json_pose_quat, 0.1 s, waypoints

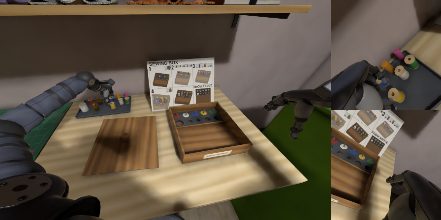R 494 -225 1036, 0 0 -100, 94 34 0, 96, tips 15 -12 123, 21 106 124, 4 106 125, -13 107 122, -28 104 102. L 565 550 867, 0 0 -100, -94 -34 0, 29, tips 15 -16 124, 16 -77 125, 6 -44 74, -10 -40 66, -21 -39 60. Base. Head 20 42. Camera 129 29 1310, 70 25 -67, 34 -94 0
{"right": {"position": [0.494, -0.225, 1.036], "rotation": [0.000, -0.573, -0.819, 0.002], "gripper": 0.096, "thumb": [0.015, -0.012, 0.123], "index": [0.021, 0.106, 0.124], "middle": [0.004, 0.106, 0.125], "ring": [-0.013, 0.107, 0.122], "little": [-0.028, 0.104, 0.102]}, "left": {"position": [0.565, 0.550, 0.867], "rotation": [0.001, 0.819, -0.574, -0.001], "gripper": 0.029, "thumb": [0.015, -0.016, 0.124], "index": [0.016, -0.077, 0.125], "middle": [0.006, -0.044, 0.074], "ring": [-0.010, -0.040, 0.066], "little": [-0.021, -0.039, 0.060]}, "base": [0.000, 0.000, 0.000], "head": [0.348, 0.731]}

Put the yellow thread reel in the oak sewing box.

{"right": {"position": [0.494, -0.225, 1.037], "rotation": [0.000, -0.579, -0.815, 0.001]}, "left": {"position": [0.565, 0.550, 0.848], "gripper": 0.030, "middle": [0.006, -0.044, 0.075]}, "base": [0.000, 0.000, -0.001], "head": [0.344, 0.747]}
